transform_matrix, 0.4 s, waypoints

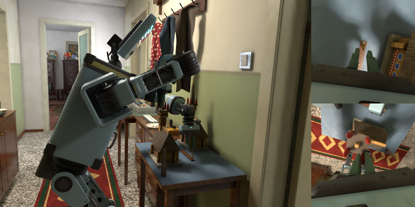R 353 27 308, 0 0 -100, 51 -86 0, 11. L 529 -15 73, 0 -34 -94, -100 0 0, 20. Base. Camera -41 -1168 517, 29 94 -16, 96 -29 3
right matrix: 0.862 0.508 -0.003 0.353 0.508 -0.862 0.004 0.027 0.000 -0.005 -1.000 0.308; gripper: 0.011
left matrix: -0.001 -1.000 0.003 0.529 -0.941 0.000 -0.339 -0.015 0.339 -0.004 -0.941 0.073; gripper: 0.020
base: 0.000 0.000 0.000

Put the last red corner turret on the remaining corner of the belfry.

right matrix: 0.864 0.503 0.001 0.353 0.503 -0.864 0.000 0.027 0.001 0.000 -1.000 0.294; gripper: 0.000
left matrix: -0.002 -1.000 0.003 0.529 -0.941 0.000 -0.340 -0.016 0.340 -0.004 -0.941 0.074
